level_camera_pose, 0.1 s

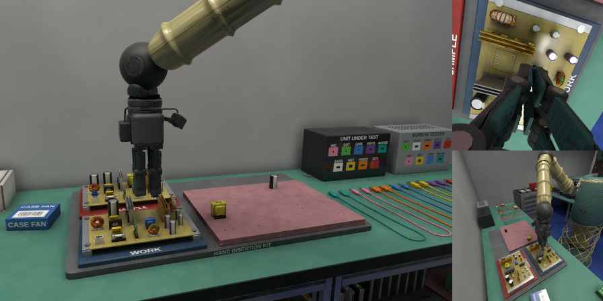R -149 240 695, 0 100 0, 35 0 -94, 4. Camera 359, 1 23 97, 100 -3 0
R463560424500600500535500406004

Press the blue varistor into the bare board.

R450560415500600500535500406000
